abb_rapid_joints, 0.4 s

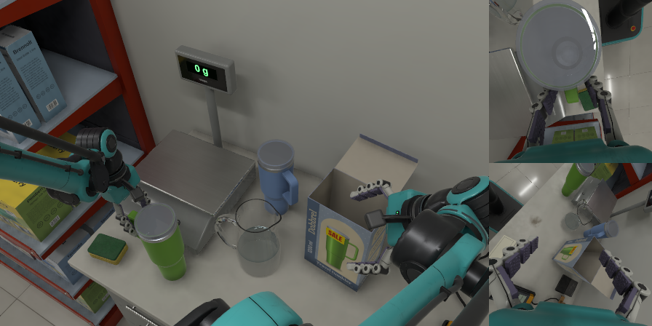R joints 16 29 120 39 95 48, 589 -173 398, 9 62 -78, 87 34 37, 116. L joints 21 39 147 8 93 70, 504 327 200, 0 -14 -99, -100 -2 0, 53. Torso joints 408. Camera 134 -275 1073, 55 40 -73, 52 -85 -7
T_ROB_R: MoveAbsJ [16.2,29.2,120.4,38.8,95.1,47.7], vmax, fine, tool0;
T_ROB_R: g_MoveTo 116.0;
T_ROB_L: MoveAbsJ [21.5,39.4,146.7,7.7,92.5,69.7], vmax, fine, tool0;
T_ROB_L: g_MoveTo 52.8;
Set_torso [408.4];

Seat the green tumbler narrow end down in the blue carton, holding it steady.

T_ROB_L: MoveAbsJ [21.4,39.6,146.7,7.7,92.6,69.8], vmax, fine, tool0;
T_ROB_L: g_MoveTo 12.8;
